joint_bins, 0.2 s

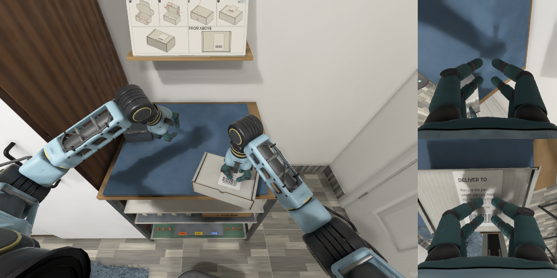R joints 39 -1 -46 84 27 -111 145, 466 6 107, 4 0 -100, -9 -100 0, 12, tips 18 -14 131, 19 14 131, -19 14 131, -19 -15 131. L joints 33 54 -31 119 47 -85 -144, 529 257 208, 52 -5 -85, 85 -8 52, 14, tips 19 15 131, 19 -15 131, -19 -15 131, -19 15 131. Torso joints 748. Base. Head 14 48. Camera 132 21 647, 65 16 -75, 24 -97 0

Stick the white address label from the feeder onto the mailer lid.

125 128 127 125 126 133 127 27 128 128 128 128 128 128 128 128 128 128 128 128 129 127 127 126 128 128 127 32 128 128 128 128 128 128 128 128 128 128 128 128 128 128 128 128 128 128
